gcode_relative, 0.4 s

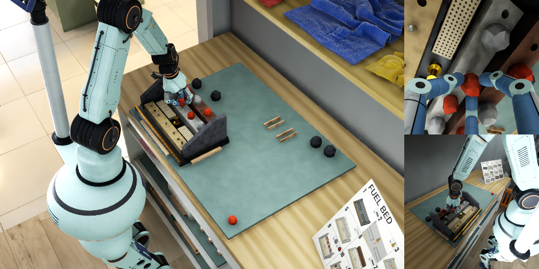R 386 180 107, 20 -1 -98, 98 -1 20, 25, tips 0 -20 146, 17 10 146, -19 11 146. Base. Camera -273 -1142 1436, 34 61 -72, 85 -53 -5

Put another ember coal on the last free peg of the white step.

G91 G1 X-0.5 Y1.0 Z-12.1 A-1.2 B-1.6 C0.0 S10.2
